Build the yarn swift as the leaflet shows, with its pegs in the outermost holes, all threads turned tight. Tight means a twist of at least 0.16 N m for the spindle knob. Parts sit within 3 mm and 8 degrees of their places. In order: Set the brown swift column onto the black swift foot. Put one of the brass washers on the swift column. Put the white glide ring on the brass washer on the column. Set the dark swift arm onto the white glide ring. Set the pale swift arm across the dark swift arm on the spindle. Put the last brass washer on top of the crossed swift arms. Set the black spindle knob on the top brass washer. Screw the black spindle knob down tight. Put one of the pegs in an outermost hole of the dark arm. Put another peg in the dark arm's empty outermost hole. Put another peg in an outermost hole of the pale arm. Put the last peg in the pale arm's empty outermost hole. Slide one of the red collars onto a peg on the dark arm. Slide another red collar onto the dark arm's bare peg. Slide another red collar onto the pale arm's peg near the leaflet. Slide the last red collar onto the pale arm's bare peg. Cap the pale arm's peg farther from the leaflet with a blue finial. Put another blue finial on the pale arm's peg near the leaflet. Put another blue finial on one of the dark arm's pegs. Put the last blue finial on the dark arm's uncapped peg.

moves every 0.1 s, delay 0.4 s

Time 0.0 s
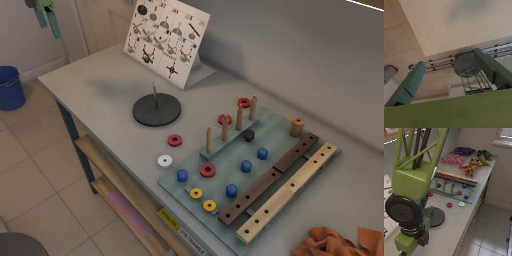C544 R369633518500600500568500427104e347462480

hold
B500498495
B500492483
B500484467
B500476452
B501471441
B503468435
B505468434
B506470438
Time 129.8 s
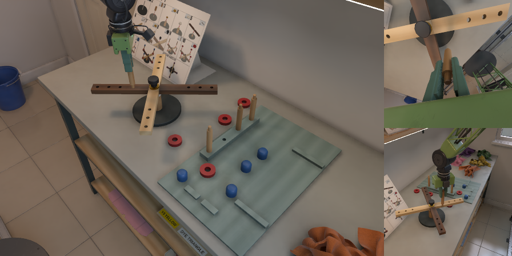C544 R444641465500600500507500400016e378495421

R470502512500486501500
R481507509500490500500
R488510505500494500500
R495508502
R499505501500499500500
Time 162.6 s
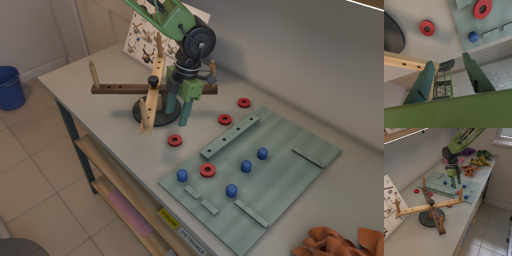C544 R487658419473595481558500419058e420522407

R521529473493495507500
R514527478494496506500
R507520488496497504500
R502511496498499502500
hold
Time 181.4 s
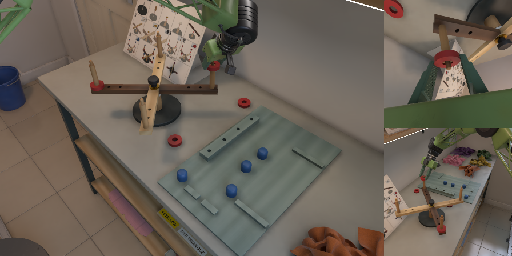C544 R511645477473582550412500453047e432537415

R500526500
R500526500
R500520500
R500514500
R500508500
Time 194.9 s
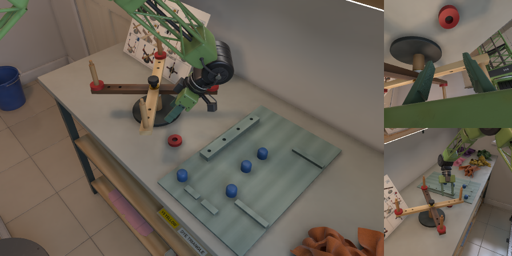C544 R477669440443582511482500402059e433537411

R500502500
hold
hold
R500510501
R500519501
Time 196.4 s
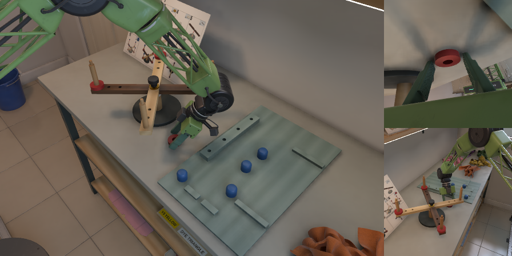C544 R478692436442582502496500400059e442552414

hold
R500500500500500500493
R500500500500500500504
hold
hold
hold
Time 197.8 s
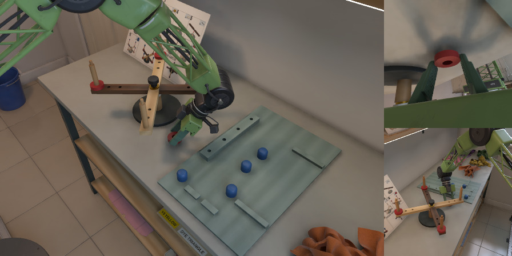C544 R478686436443582502497500400047e439546414

R495452494500493501500
R493453491500495501500
R491454489499496501500
R488460486500495500500
R486468484500495500500
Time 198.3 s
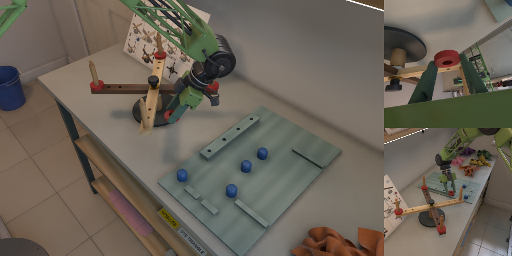C544 R477661434443582494510500401047e429533413

R488477486500497501500
R493486492500498501500
R497493496
R498497498499499500500
hold
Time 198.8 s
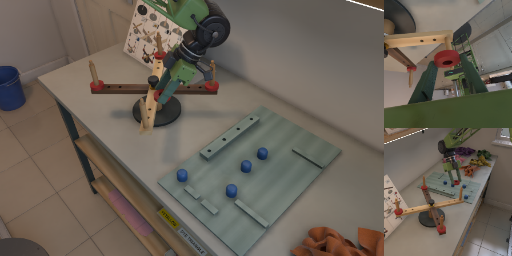C544 R471638427444582489520500402047e417519408

R500500501
hold
R500500500
hold
hold
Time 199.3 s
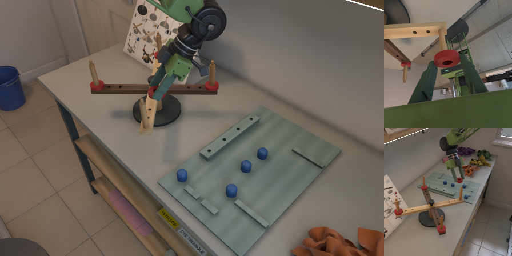C544 R469634425444582487522500402047e414516407

R491501500
R481502500
R476503500
R477506500
R485509500
R493511500
R499513500
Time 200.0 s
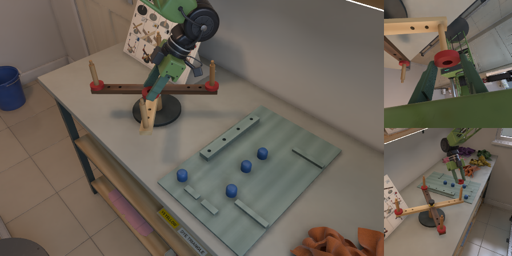C544 R463635425444582487522500402047e412514407

R499512500
R500512500
R500511500
R501507500
R500503500
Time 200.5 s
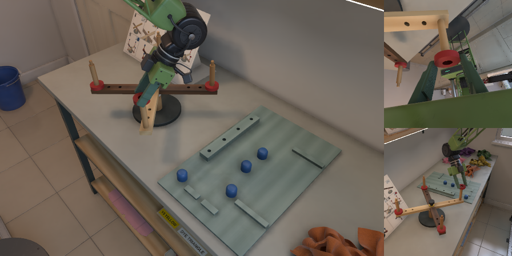C544 R458640425443581487522500402047e410513408

hold
hold
hold
R500510500
R500520500
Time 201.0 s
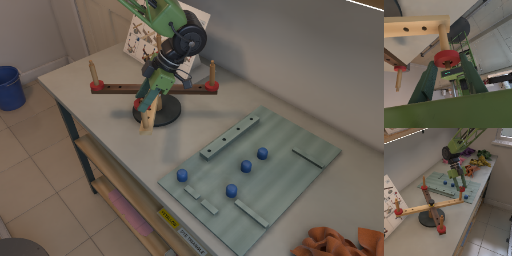C544 R457645425444582487522500402047e412515408

R501526500
R500526500
R500526500
R500525500
R500520500
R500514500
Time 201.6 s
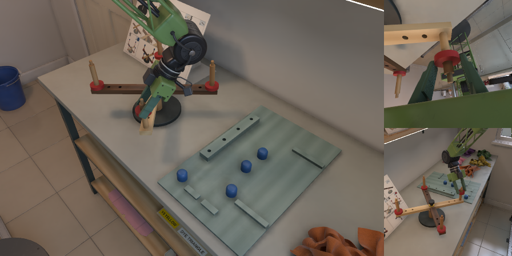C544 R458653425443581487522500402047e417520410

R500508500
R500503500500500500512
R500501500
hold
hold
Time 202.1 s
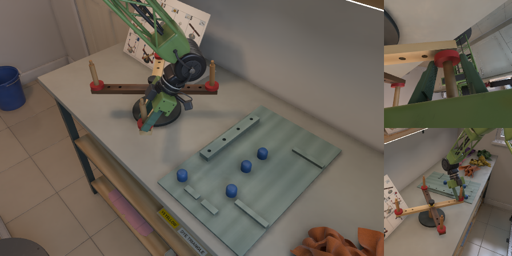C544 R458664425443581487522500402047e422524411

R500499500
hold
hold
R506491501
R513481503
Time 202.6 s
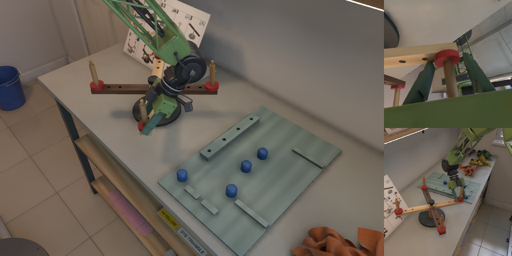C544 R458665425443581487522500402059e422525411

R518474504
R520473504501501499500
R519481499501504496500
R518491492501506493487
R518503485501508490500
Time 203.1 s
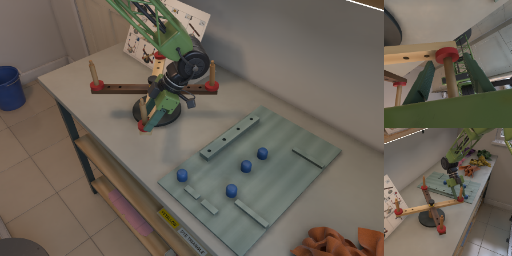C544 R461659426443581487522500402059e421523411

R517511479501511487500
R518516472502512486500
R519518468501511486500
R520520466500511486500
R519519467499512486500
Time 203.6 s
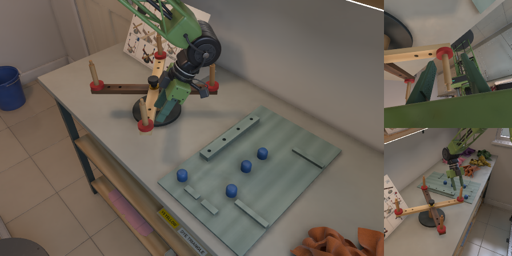C544 R471653423451587493513500401047e419520406

R517520471499512486500
R515522477498511486500
R513528482497511486500
R510532487497510487500
R506525493498507491500
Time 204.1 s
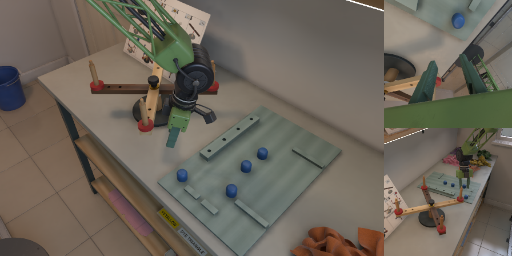C544 R482664404478597503488500401046e419517390

R502514498499504495500
R501505500
hold
hold
R499508500
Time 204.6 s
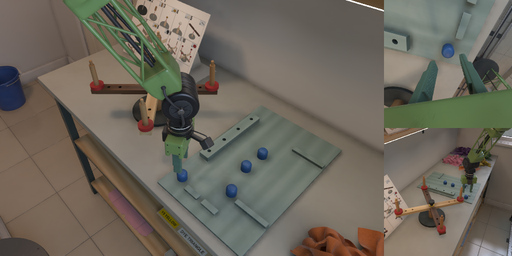C544 R488678397498600501471500404046e422520388

R499517500
R500524500
R500524500
R500520500
R500514500
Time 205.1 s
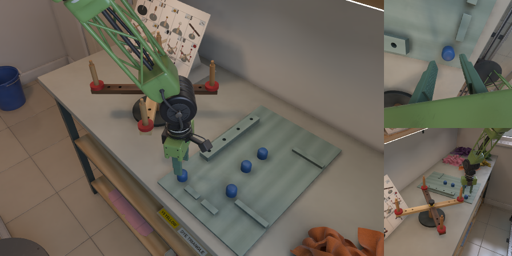C544 R488680396500600500470500405046e423521389

R500508500
hold
hold
R500500500500500500480
hold
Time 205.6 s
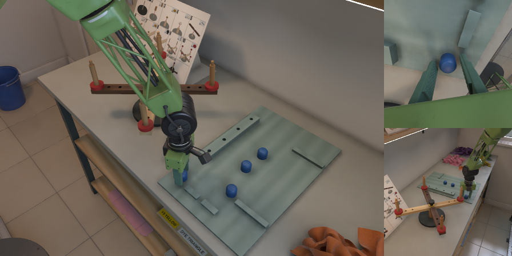C544 R488692396500600500470500405046e430529390

hold
hold
hold
hold
R500500500500500500494
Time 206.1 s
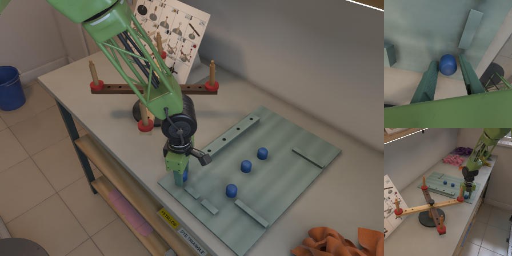C544 R488692396500600500470500405037e430529390

hold
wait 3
R500489500500499500500
R500477501500498500500
R499463501500495500500
R499455502500491500500
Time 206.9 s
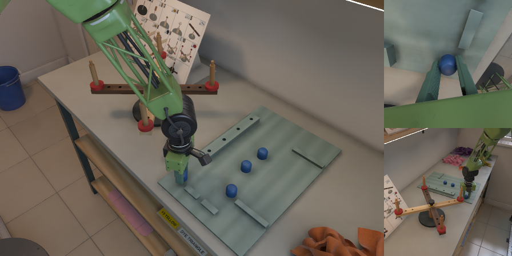C544 R488692396500600500470500405031e430529390

R496450504500489500500
R494450506500488500500
R492451509500488500500
R489452513500489500500
R485457519500490500500
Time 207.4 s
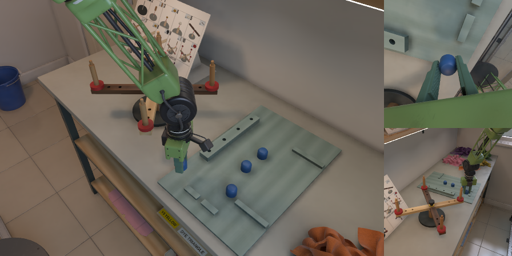C544 R488677397500600500478500402031e421519389

R480462524500490500500
R475469529500490501500
R472475533500491501500
R472480533500491500500
R474481529500492500500
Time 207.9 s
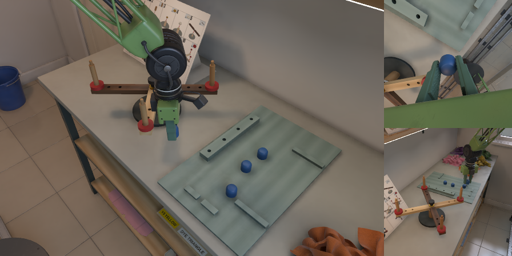C544 R482650403501600500500500400031e402504391

R481486522500494500500
R489492514500496501500
R494496507500498501500
R498498503501499500500
hold
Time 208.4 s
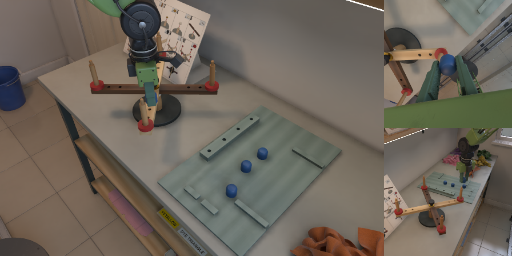C544 R466635422501600500519500402031e384493399

R500500500500500500500
R500500500
hold
hold
R494505502
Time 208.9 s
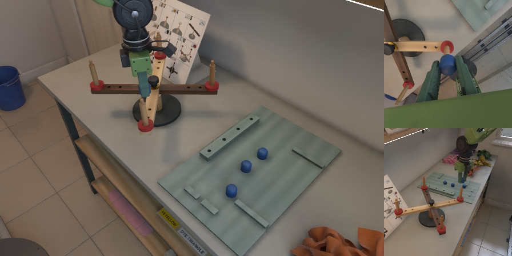C544 R464634425500600501522500402031e382492399

R488510503
R491513503
R497514501
R500514500
R500513500
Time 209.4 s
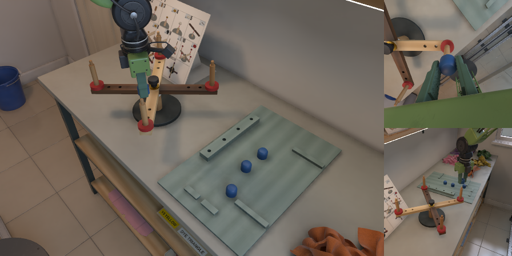C544 R461636425500600500522500402031e382492400

R500509500
R500504500
R499501500
hold
hold
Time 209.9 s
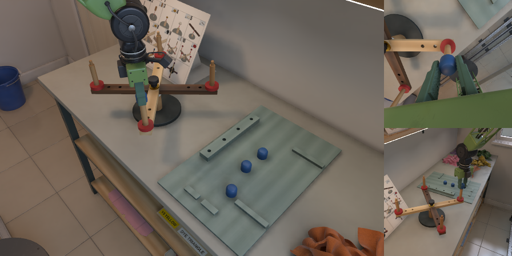C544 R461643426500600500522500402031e386495402

hold
R501502500
R501504500
R500504500
R499502500500500500515
hold
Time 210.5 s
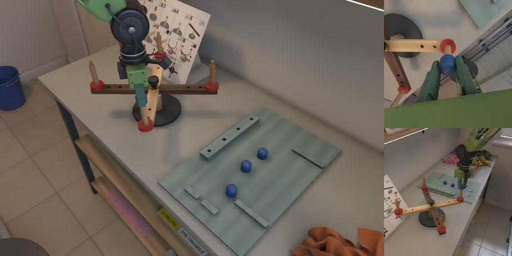C544 R461643426500600500522500402031e386495402

hold
hold
hold
hold
R500489500
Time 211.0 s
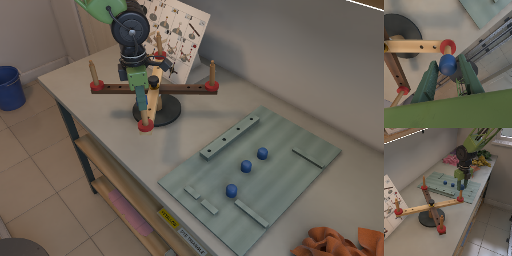C544 R461645426500600500522500402046e387495402

R501478500
R506472497500503498500
R513474492501507496500
R521484486501510494500
R528497481500512493500
R537510477500512492500
